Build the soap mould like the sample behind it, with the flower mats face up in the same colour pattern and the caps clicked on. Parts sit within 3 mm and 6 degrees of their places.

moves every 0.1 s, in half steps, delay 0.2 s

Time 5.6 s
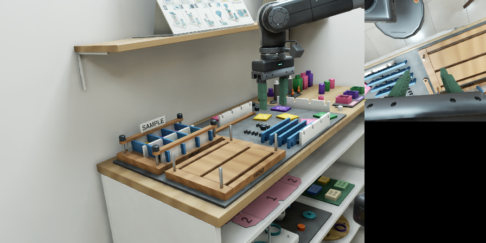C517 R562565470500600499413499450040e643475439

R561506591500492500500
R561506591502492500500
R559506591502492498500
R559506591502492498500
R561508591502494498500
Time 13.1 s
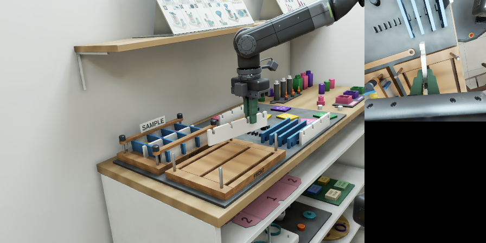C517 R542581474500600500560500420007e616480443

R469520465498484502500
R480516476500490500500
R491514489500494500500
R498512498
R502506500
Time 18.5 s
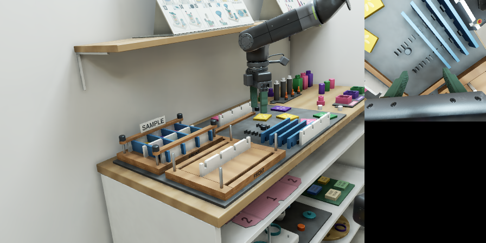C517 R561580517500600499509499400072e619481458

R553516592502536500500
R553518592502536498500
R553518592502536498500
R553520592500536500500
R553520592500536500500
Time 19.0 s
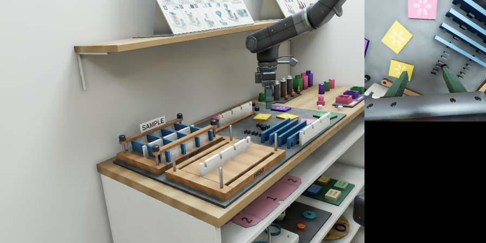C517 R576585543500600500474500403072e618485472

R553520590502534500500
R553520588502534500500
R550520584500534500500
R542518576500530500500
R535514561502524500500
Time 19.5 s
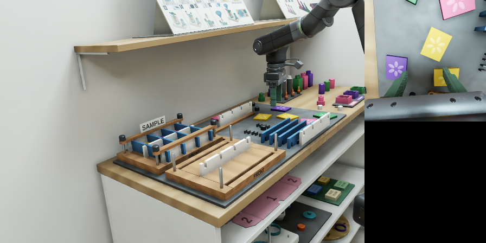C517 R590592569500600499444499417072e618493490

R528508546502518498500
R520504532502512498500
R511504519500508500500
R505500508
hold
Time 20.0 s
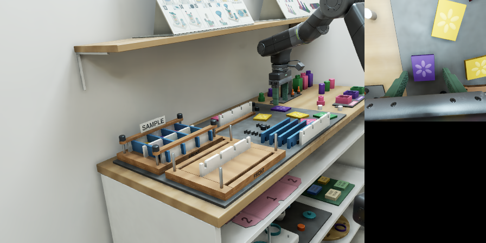C517 R597594581500600499431500428072e619499499

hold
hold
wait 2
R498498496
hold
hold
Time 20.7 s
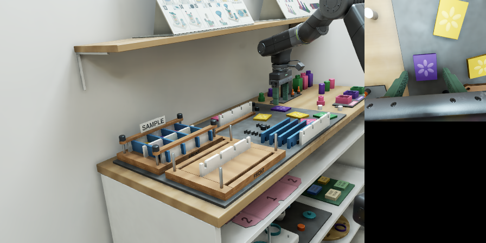C517 R597594581500600499431500428072e619499499

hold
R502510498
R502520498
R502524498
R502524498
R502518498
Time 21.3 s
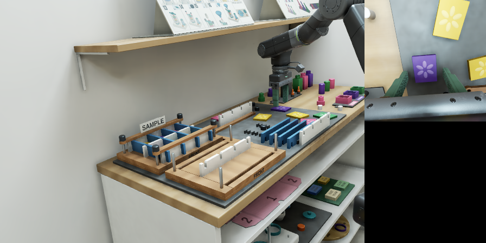C517 R597597581500600499431500428072e618500500

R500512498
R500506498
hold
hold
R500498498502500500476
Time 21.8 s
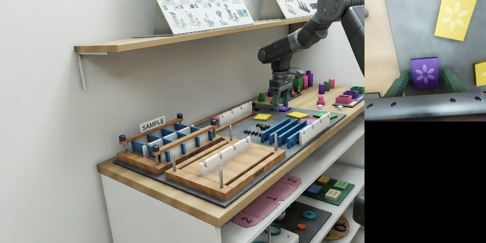C517 R597602581500600499431500428072e618501501

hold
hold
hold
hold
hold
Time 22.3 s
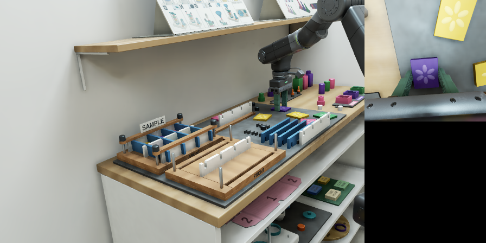C517 R597601581500600500431500428051e618501501

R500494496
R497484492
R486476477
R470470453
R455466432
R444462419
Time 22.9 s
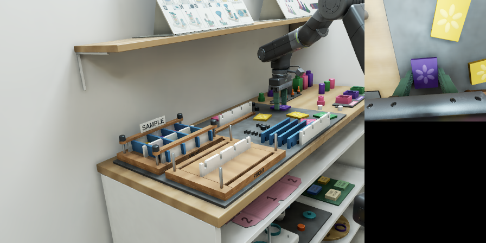C517 R595598577500600500431500428051e618497496

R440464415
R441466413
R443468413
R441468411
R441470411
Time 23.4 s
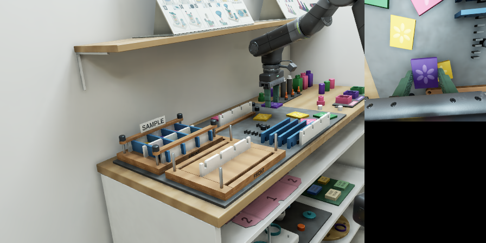C517 R579589555500600501431501428051e616488478

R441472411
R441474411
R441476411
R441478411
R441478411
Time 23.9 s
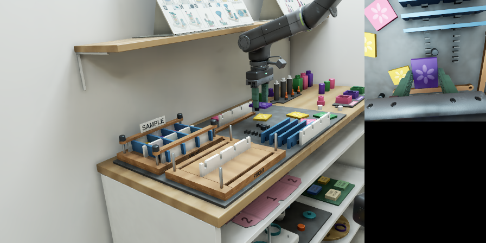C517 R562581530500600501431501428051e615484464

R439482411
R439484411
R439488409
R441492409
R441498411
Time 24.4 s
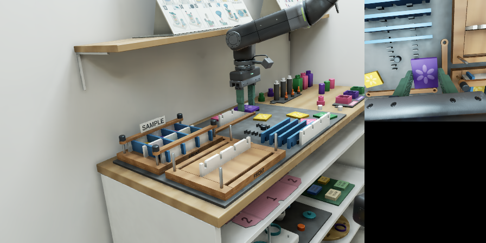C517 R544576505500600501431501428051e613482454

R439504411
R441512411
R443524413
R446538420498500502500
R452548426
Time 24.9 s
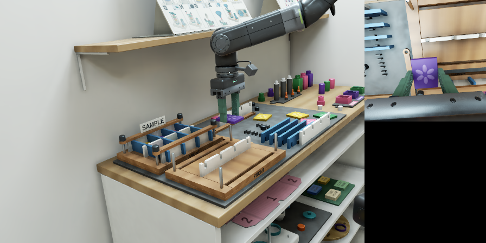C517 R527578480501600501431501428051e605485446

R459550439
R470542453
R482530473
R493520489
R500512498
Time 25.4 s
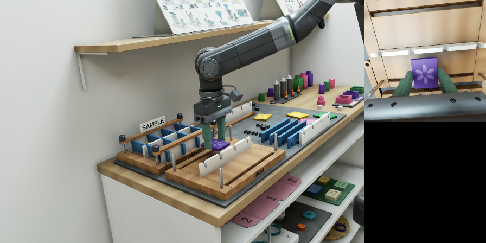C517 R515591463500600500431500428051e594490441

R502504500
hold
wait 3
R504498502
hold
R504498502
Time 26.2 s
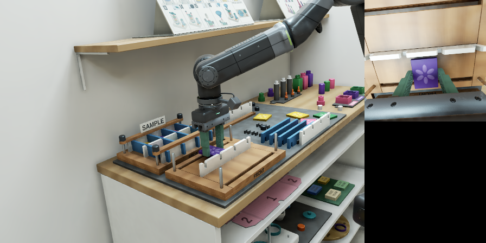C517 R515593463500600500431500428051e594490441

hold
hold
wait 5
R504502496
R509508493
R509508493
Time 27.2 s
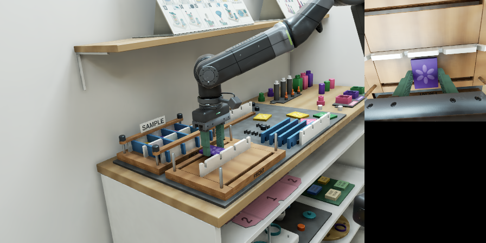C517 R515593463500600500431500428051e594490441

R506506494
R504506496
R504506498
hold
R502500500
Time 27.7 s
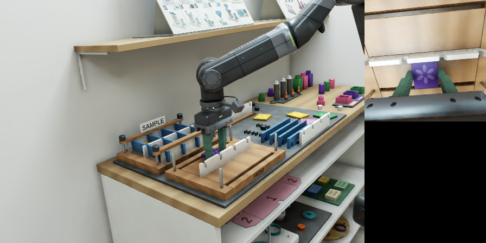C517 R517595462500600500431500428051e594490441

hold
hold
R502498500500500500511
hold
hold
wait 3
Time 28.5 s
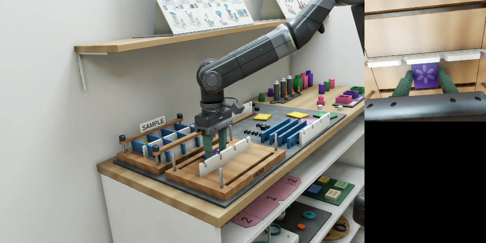C517 R517596462500600500431500428062e594490441

R502498500
R502488502
R506478504500500500510
R521474518500502500500
R535476535500504500500
R554478554500504500500
R565482567500506500500
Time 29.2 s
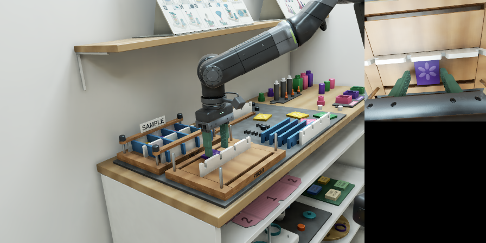C517 R519592464500600500430500428062e598487442

R573486572500506500500
R572490574500506500500
R572494574500506500500
R574496574502506500500
R574496574502506498500
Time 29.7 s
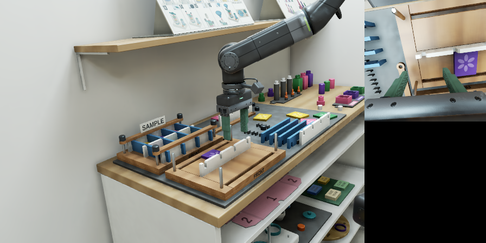C517 R538588483500600499426499432072e611482449

R572498574500506498500
R572500574500506500500
R572502574502506500500
R574502574502506498500
R572502574500506500500
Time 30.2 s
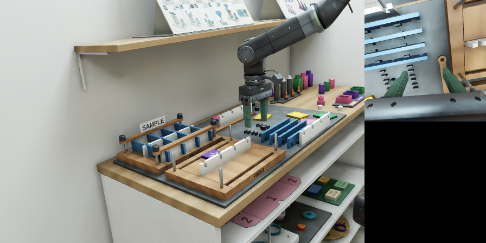C517 R558588504500600499423499437072e619480454

R572504574500506500500
R572506574502508498500
R573506572502506498500
R573506572500506500500
R572510574500506500500
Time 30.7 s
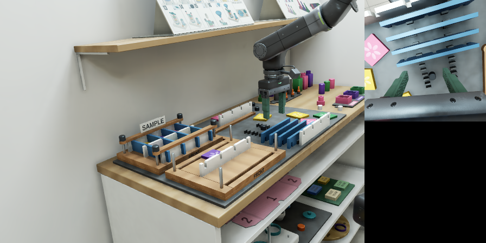C517 R578589525500600500419500442072e623481462

R571512572502506498500
R569512570502506498500
R565512565500506500500
R556510555500504500500
R541508539502504500500
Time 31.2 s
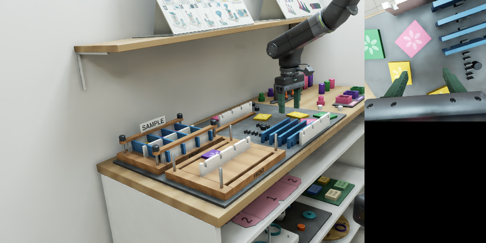C517 R597592545500600499416500446072e626484474

R526504524
R515502513
hold
hold
hold
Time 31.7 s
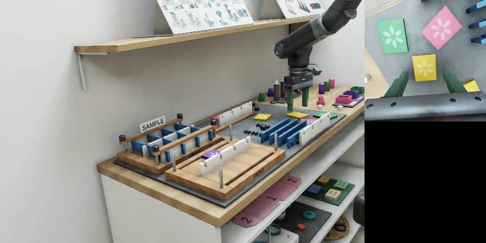C517 R605594554499600500414499448072e627485479

hold
hold
R500498496
R498498496
hold
hold
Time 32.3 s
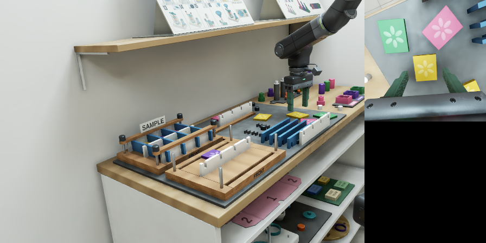C517 R605594553500600500414500448072e627485479

hold
R502508498
R502518498
R500524500
R500526500
R500520498
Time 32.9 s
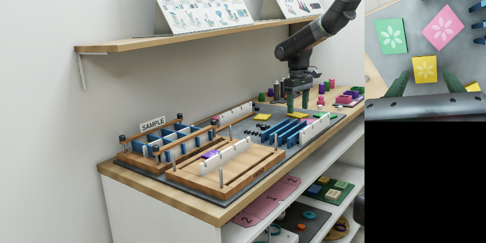C517 R605598553500600500414500448072e626486480

R502512498
hold
R500500498
R500500498500500500476
hold
hold
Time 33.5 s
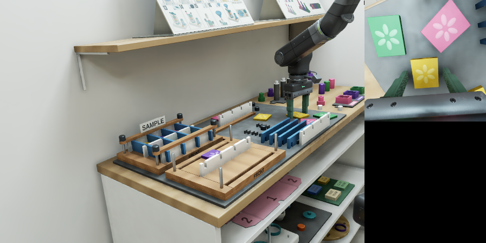C517 R605601553500600500414500448072e625487482

hold
hold
hold
R500496498
R498486498
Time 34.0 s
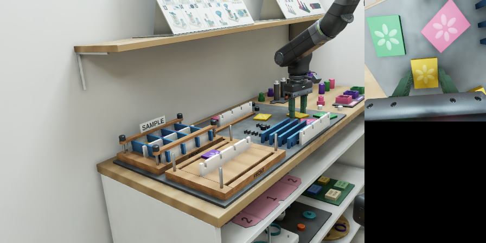C517 R605601553500600500414500448051e625487482

R494474494
R482462476
R465454461
R448452444
R437456435
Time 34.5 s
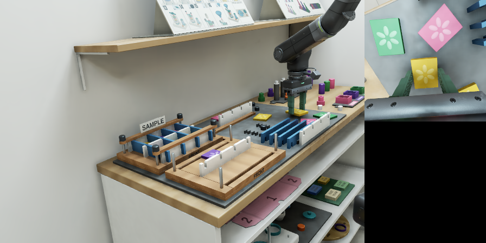C517 R602595550500600500414500448051e626484475

R431462430500500498500
R431466428
R432470426502496500500
R432474426502494500500
R430476426500494498500
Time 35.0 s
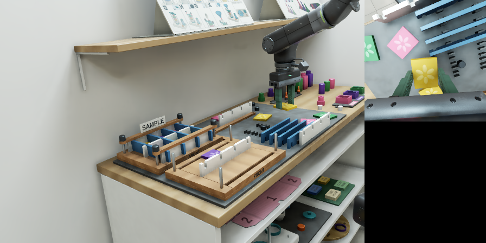C517 R584584532501600501414501448051e625480461

R427478428500494498500
R427480428502494498500
R430482426502492498500
R430484426502492498500
R429484428502492498500
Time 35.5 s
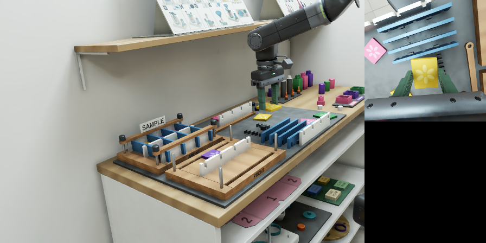C517 R564578512504600503418505443051e622479453

R427486428502492498500
R428488426500492498500
R430492426500492498500
R430492426500492498500
R428494426500494500500
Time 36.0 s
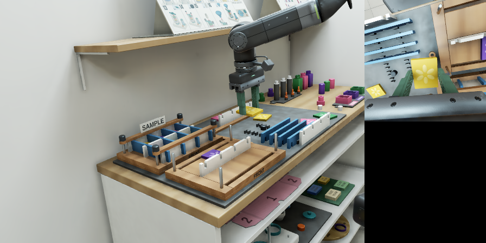C517 R543575491506600506423508437051e614481447

R428498426500494500500
R430502426500492500500
R429508428500492500500
R431516428500494500500
R433526431498494500500
